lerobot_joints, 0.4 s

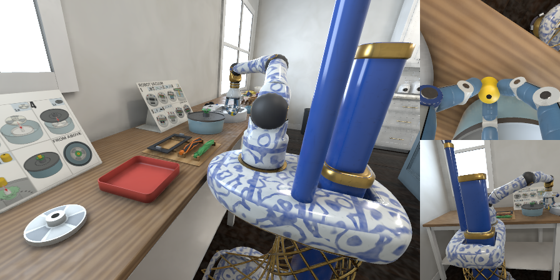R joints -88 -64 -115 62 -55 83 -128, 321 -529 102, -1 1 -100, 0 100 1, 18, tips 0 -19 146, 14 9 146, -13 7 146. Torso joints 540. Base. Camera 11 597 360, 35 -86 -36, -92 -39 4
{"j1.pos": -88.4, "j2.pos": -64.1, "j3.pos": -114.6, "j4.pos": 62.1, "j5.pos": -55.2, "j6.pos": 83.3, "j7.pos": -127.6, "grip.pos": 12, "thumb_x.pos": 0.0, "thumb_y.pos": -18.8, "thumb_z.pos": 146.0, "index_x.pos": 14.1, "index_y.pos": 9.2, "index_z.pos": 146.0, "middle_x.pos": -12.8, "middle_y.pos": 7.2, "middle_z.pos": 145.8, "t1.pos": 540.1, "forward.pos": 0.0, "left.pos": 0.0, "turn_left.pos": 0.0}

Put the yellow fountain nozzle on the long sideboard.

{"j1.pos": -87.6, "j2.pos": -69.2, "j3.pos": -118.2, "j4.pos": 65.2, "j5.pos": -58.3, "j6.pos": 75.8, "j7.pos": -126.7, "grip.pos": 2, "thumb_x.pos": 0.0, "thumb_y.pos": 3.3, "thumb_z.pos": 134.0, "index_x.pos": -10.9, "index_y.pos": -8.0, "index_z.pos": 127.9, "middle_x.pos": 11.4, "middle_y.pos": -6.7, "middle_z.pos": 128.7, "t1.pos": 540.1, "forward.pos": 0.2, "left.pos": -0.2, "turn_left.pos": 0.0}
